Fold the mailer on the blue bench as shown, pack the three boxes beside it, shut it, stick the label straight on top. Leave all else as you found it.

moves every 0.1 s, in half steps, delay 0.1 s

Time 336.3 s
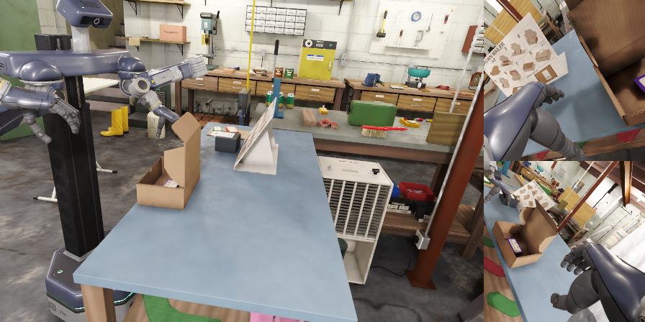C523 R391568433530594518581465548050t515514624i521579625m504580625r487580621l473582609e318581449 L433611567507600500401507492096t515511623i521396625m504394625r488394622l472398603e448545624

L549498595500496500500e452556656
L551498596500494500500e425536653
L551498596499494501500e398516645
L548498596e381514624
L548496596501496501500e383526602
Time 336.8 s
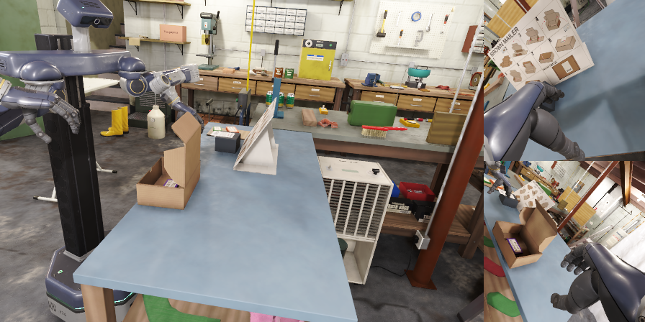C523 R391568433530594517581465548050t515514624i521579625m504580625r487580621l473582609e318581449 L447611593505600500401505488096t515511623i521396625m504394625r488394622l472398603e431557667

L547496598500496503500e383536577
L547498598500496503500e387534563
L545500599499496501500e396522541
L542502600500496503500e411518531
L540502600500496503500e426518520
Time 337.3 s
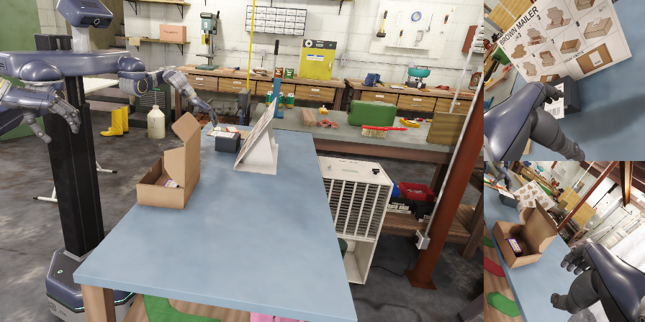C523 R391568433530594517581465548050t515514624i521579625m504580625r487580621l473582609e318581449 L460610619502600500401502485096t515511623i521396625m504394625r488394622l472398603e399564688

L541506598e441514512
L541510598500496500500e454524507
L541510598500496500500e476574497
L541514595501496501500e494606489
L538520596501496501500e499582486
